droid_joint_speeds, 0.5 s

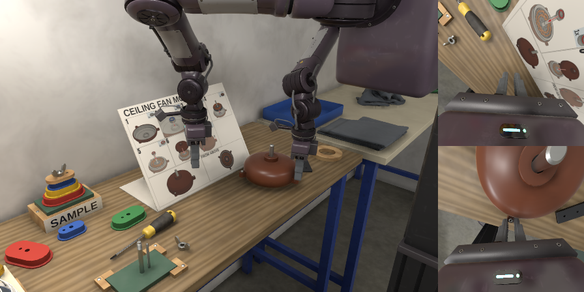R joints 75 19 -125 107 -54 -25 -31, 288 -64 52, 0 1 -100, 43 -90 -1, 13. L joints 91 41 -123 98 -58 -4 20, 453 209 132, 0 -1 -100, 81 -59 1, 13. Torso joints 924. Base. Camera -215 796 577, 64 -65 -41, -71 -70 1

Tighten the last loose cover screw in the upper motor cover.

[-0.28, 0.12, 0.34, -0.06, -0.25, -0.16, 1.51, 0.88, 0.00, 0.00, 0.00, 0.00, 0.00, 0.00, 0.00, 0.88, 0.000, 0.000, 0.000, 0.000]
